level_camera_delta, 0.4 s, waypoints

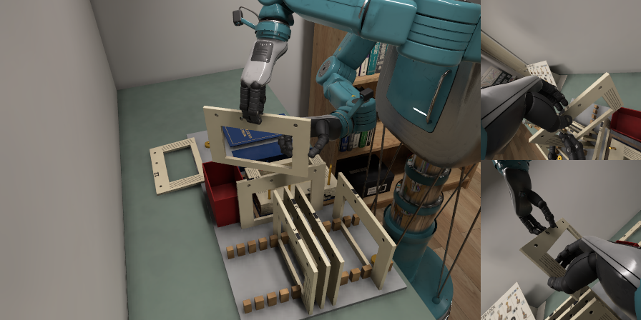R 99 486 611, -32 1 -95, -95 -4 32, 29, tips 16 25 124, 24 69 126, 7 69 125. L 11 402 632, 0 100 0, 33 0 94, 19, tips 15 -30 124, 24 -64 125, 7 -64 126. Base. Camera 748, -3 64 77, 100 5 0

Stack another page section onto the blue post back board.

R501501502503499500485t499519495i499488497m500493498 L503474497500503500501t500500500i500500500m500500500
